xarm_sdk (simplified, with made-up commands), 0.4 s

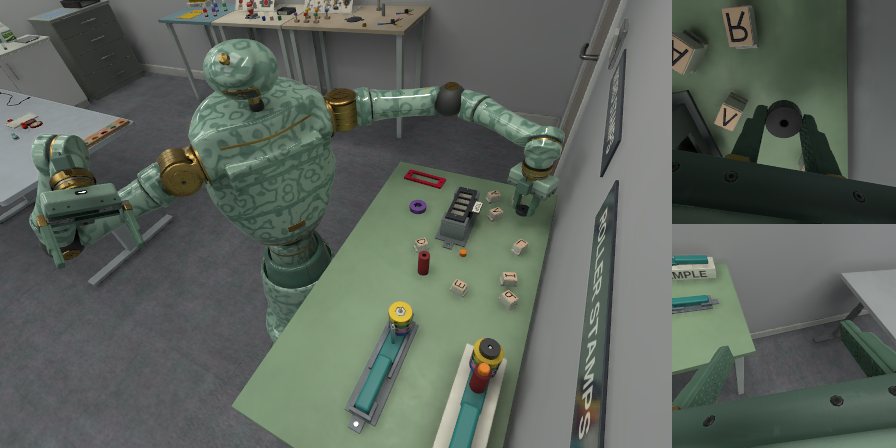R 377 -402 386, 87 2 -49, 25 -88 40, 110. L 528 557 65, 1 0 -100, 99 12 1, 35. Base. Camera 962 -195 805, -66 27 -70, 48 87 -12
right.set_servo_cartesian([376.7, -402.5, 385.8, 140.7, -50.4, 48.4])
right.set_gripper_position(850)
left.set_servo_cartesian([527.8, 556.9, 64.5, 179.2, 0.3, 96.9])
left.set_gripper_position(268)
base.move(0.0, 0.0, 0.0)

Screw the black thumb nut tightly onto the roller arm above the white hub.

right.set_servo_cartesian([376.9, -402.8, 385.6, 140.7, -50.4, 48.4])
left.set_servo_cartesian([547.4, 462.9, 87.0, 179.5, 0.3, 108.6])
left.set_gripper_position(238)
